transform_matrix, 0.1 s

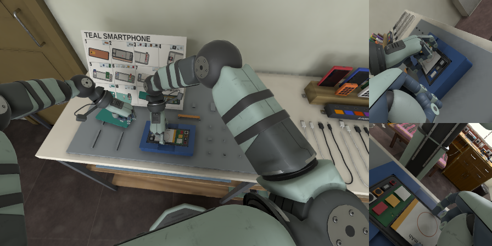R 443 -45 49, -6 -15 -99, -91 41 -1, 33, tips 12 8 94, 13 70 94, 6 38 53, -8 36 47. L 521 81 85, 0 -1 -100, 38 92 -1, 0, tips 18 -37 67, 14 -40 104, 5 -36 63, -8 -34 56. Base. Head -18 57. Camera 123 -21 629, 51 -17 -84, -31 -95 0
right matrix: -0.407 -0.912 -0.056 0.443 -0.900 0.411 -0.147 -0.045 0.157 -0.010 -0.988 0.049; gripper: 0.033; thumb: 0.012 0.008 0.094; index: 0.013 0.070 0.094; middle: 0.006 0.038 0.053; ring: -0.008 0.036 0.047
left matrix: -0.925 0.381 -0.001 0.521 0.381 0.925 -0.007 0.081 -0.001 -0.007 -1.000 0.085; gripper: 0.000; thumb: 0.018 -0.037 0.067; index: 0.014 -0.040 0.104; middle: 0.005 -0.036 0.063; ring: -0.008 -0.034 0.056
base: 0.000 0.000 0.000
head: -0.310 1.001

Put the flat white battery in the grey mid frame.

right gripper: 0.018; thumb: 0.013 0.011 0.094; index: 0.013 0.067 0.094; ring: -0.008 0.036 0.048
left matrix: -0.925 0.381 -0.001 0.521 0.381 0.925 -0.006 0.081 -0.001 -0.006 -1.000 0.085; index: 0.014 -0.041 0.105; middle: 0.005 -0.036 0.062
head: -0.307 1.000
